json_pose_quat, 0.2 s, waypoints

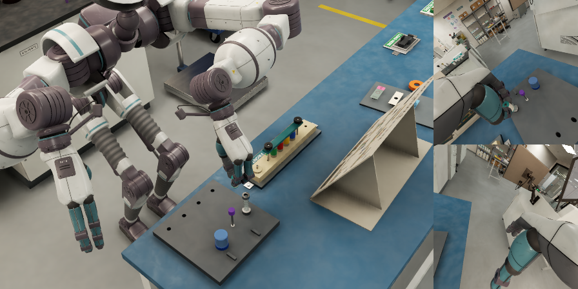R 703 -564 296, 0 1 -100, 86 -50 -1, 119, tips 21 -14 152, 30 130 154, 6 130 155. L 769 -175 143, 0 -2 -100, -98 19 -1, 7, tips 22 -42 153, 34 -71 154, 9 -68 155. Base. Camera 1399 -837 1116, -53 51 -68, 74 67 -7
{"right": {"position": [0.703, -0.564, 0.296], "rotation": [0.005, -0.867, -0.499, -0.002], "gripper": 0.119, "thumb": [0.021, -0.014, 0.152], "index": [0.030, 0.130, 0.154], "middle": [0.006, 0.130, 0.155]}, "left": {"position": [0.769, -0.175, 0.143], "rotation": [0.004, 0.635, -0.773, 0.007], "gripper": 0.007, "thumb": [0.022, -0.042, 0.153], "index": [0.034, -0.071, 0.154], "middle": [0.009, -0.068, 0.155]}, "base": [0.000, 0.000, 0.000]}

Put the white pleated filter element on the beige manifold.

{"right": {"position": [0.703, -0.563, 0.296]}, "left": {"position": [0.753, -0.116, 0.141], "rotation": [0.009, 0.638, -0.770, 0.003], "gripper": 0.000, "thumb": [0.023, -0.057, 0.148], "index": [0.033, -0.063, 0.151], "middle": [0.009, -0.060, 0.151]}}
